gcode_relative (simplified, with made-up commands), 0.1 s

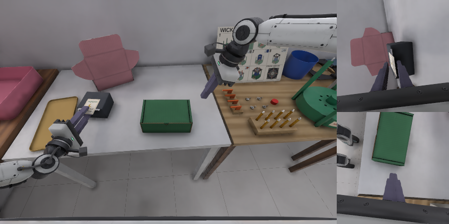R 559 -149 159, 6 25 -97, 100 4 7, 0. L 534 361 80, 98 -6 -20, -20 1 -98, 26. Base. Head 0 52. Camera 146 0 568, 62 0 -78, 0 -100 0

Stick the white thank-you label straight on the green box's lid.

T2 G91 G1 X0.8 Y0.7 Z0.0 A0.0 B0.0 C0.0 S0.0
